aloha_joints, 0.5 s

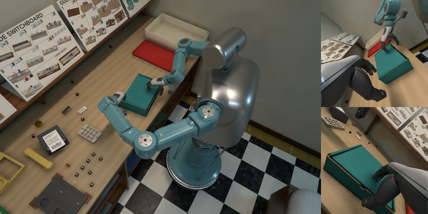R joints 75 20 -92 124 25 -102 97, 422 -25 889, 8 0 -100, 100 0 8, 66, tips 15 6 125, 21 88 125, 4 87 125. L joints 94 55 -89 86 127 -59 -61, 531 215 979, 3 -17 -98, -18 97 -17, 58, tips 15 -10 124, 21 -83 125, 4 -84 125. Torso joints 285. Base. Camera 119 851 2017, 16 -56 -81, -92 -38 8
[1.635, 0.956, -1.551, 1.497, 2.222, -1.028, -1.066, 0.61, 0.015, -0.010, 0.124, 0.021, -0.083, 0.125, 0.004, -0.084, 0.125, 1.313, 0.353, -1.602, 2.162, 0.443, -1.772, 1.697, 0.68, 0.015, 0.006, 0.125, 0.021, 0.088, 0.125, 0.004, 0.087, 0.125, 0.285, 0.000, 0.000, 0.000]

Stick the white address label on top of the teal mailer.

[1.635, 0.956, -1.551, 1.497, 2.222, -1.028, -1.065, 0.61, 0.015, -0.010, 0.124, 0.022, -0.084, 0.125, 0.004, -0.084, 0.125, 1.366, 0.447, -1.522, 2.265, 0.548, -1.760, 1.599, 0.55, 0.015, 0.019, 0.125, 0.021, 0.079, 0.125, 0.004, 0.084, 0.125, 0.285, 0.000, 0.000, 0.000]
